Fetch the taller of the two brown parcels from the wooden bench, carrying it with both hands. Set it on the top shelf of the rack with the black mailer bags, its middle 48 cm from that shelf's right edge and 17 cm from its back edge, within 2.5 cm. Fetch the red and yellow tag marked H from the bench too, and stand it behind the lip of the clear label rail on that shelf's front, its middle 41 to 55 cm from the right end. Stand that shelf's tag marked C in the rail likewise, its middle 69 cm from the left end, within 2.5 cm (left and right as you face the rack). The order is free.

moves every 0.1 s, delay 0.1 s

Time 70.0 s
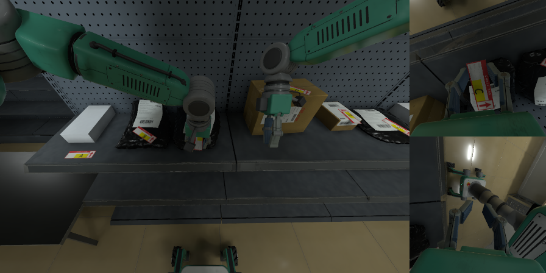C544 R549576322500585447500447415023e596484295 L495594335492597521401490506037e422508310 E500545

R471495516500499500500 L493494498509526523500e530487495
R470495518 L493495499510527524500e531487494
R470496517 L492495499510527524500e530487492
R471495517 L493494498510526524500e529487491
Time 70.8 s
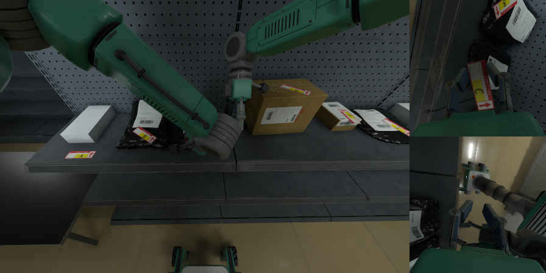C544 R526573336501585447500447415023e575493304 L490590334465570563454429554037e445496303 E500545

R470498513 L495495499508521519500e520493490
R469502510 L496496499506516514500e515496493
R469506505 L498497499504510509500e509498496
R470508501 L498498499502505505500
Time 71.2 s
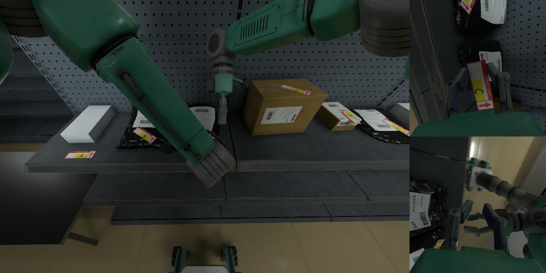C544 R514573343501585447501447415023e563500307 L488589334470553579493416553037e454492299 E500545

R475507499
R482505499
R490503499
hold
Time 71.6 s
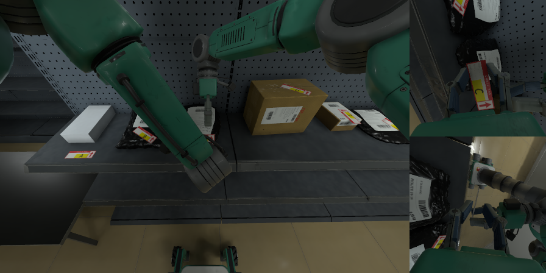C544 R504576343501585447501447415023e554506308 L488588334472550582499415552037e456492298 E500545

hold
L500499498
hold
hold
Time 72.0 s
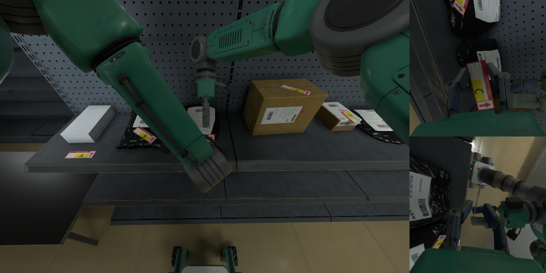C544 R503577343501585447501447415023e554506308 L488588334472550582499415552037e456492298 E500545

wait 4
L501498500
hold
hold
hold
R500502496
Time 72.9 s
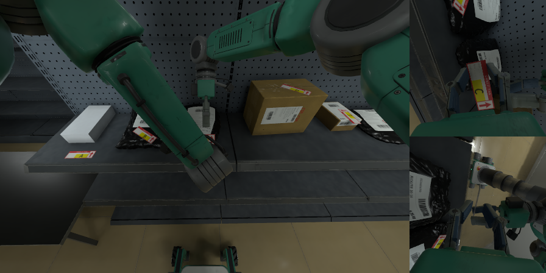C544 R503577343501585447501447415023e554506308 L488588334472550582499415552037e456492298 E500545

R501506493
R501511490499500499500
R501514488
R500515489500500499500
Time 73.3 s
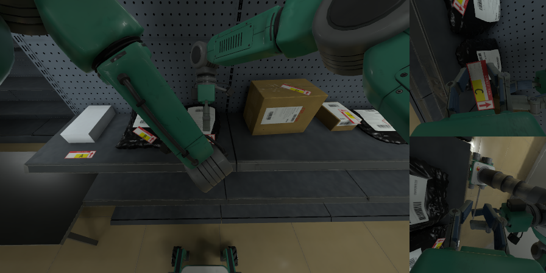C544 R503580341502584446501446416023e554506308 L488588334472550582499415552037e456492298 E500545

R501512490
R501508492
R501504495500500500500
R500501497
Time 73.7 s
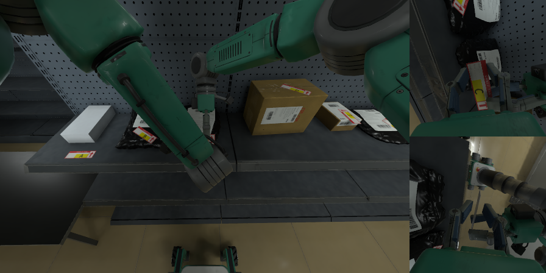C544 R503586337502585447501447415023e555506308 L488588334472550582499415552037e456492298 E500545

R500500498
hold
R500498499500500500477
hold
hold
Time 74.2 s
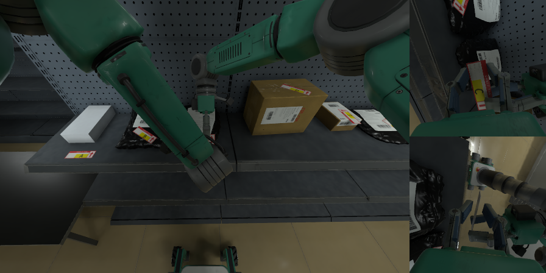C544 R503586337502584446501446416023e555506309 L488588334472550582499415552037e456492298 E500545

hold
hold
L500499498500501500500
hold
